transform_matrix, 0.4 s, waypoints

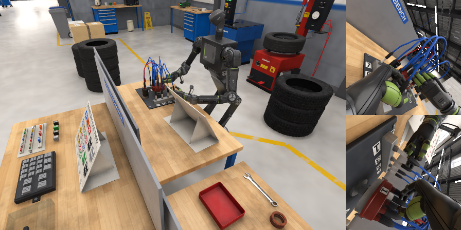R 501 -93 979, 92 -38 -10, 39 92 3, 18, tips 15 30 124, 24 63 125, 7 63 125, -10 40 66, -21 39 59. L 456 27 946, -17 -98 0, -98 17 -4, 27, tips 21 -28 123, 18 -71 126, 4 -69 125, -10 -41 60, -22 -41 54. Base. Camera 1115 1297 1708, -37 -72 -59, -89 46 0
right matrix: -0.086 0.386 0.918 0.501 0.064 0.922 -0.382 -0.093 -0.994 0.026 -0.104 0.979; gripper: 0.018; thumb: 0.015 0.030 0.124; index: 0.024 0.063 0.125; middle: 0.007 0.063 0.125; ring: -0.010 0.040 0.066; little: -0.021 0.039 0.059
left matrix: -0.035 -0.984 -0.175 0.456 0.011 0.174 -0.985 0.027 0.999 -0.036 0.004 0.946; gripper: 0.027; thumb: 0.021 -0.028 0.123; index: 0.018 -0.071 0.126; middle: 0.004 -0.069 0.125; ring: -0.010 -0.041 0.060; little: -0.022 -0.041 0.054
base: 0.000 0.000 0.000

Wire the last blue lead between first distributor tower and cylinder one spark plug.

right matrix: -0.086 0.386 0.918 0.501 0.063 0.922 -0.382 -0.093 -0.994 0.025 -0.104 0.979; thumb: 0.015 0.030 0.125; middle: 0.007 0.064 0.125; little: -0.021 0.039 0.060
left matrix: -0.034 -0.984 -0.175 0.456 0.011 0.175 -0.985 0.028 0.999 -0.035 0.005 0.953; gripper: 0.029; thumb: 0.016 -0.025 0.124; index: 0.023 -0.068 0.126; middle: 0.006 -0.069 0.125; ring: -0.010 -0.039 0.064; little: -0.021 -0.040 0.058
